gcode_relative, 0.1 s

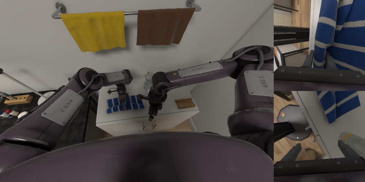R 328 -131 458, 0 1 -100, 94 -34 -1, 110. L 400 55 382, -69 -3 -72, 72 4 -69, 32. Base. Camera 126 -9 1041, 53 -6 -84, -11 -99 0

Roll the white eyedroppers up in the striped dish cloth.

T2 G91 G1 X0.7 Y0.2 Z0.2 A0.0 B-0.9 C0.0 S35.9
